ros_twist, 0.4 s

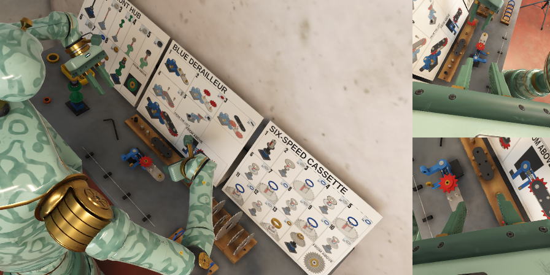R 456 -101 87, 16 61 -78, 97 -24 1, 56. L 383 156 275, 13 -73 -67, -98 -18 0, 30. Base. Camera -140 -610 1314, 49 34 -80, 71 -69 14

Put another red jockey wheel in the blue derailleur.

right_twist: {linear: {x: 0.084, y: -0.144, z: -0.031}, angular: {x: -0.17, y: 0.04, z: -0.16}}
right_gripper: {position: 0.056}
left_twist: {linear: {x: 0.000, y: 0.000, z: 0.000}, angular: {x: 0.00, y: 0.00, z: 0.00}}
left_gripper: {position: 0.030}
cmd_vel: {linear: {x: 0.000, y: 0.000}, angular: {z: 0.000}}
